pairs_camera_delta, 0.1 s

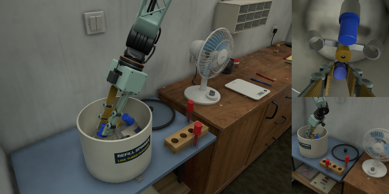R -150 109 735, -40 90 20, 61 42 -67, 29. Camera 658, 0 -85 -52

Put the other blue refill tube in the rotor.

position x=+0 y=+0 z=+0 grip=-29
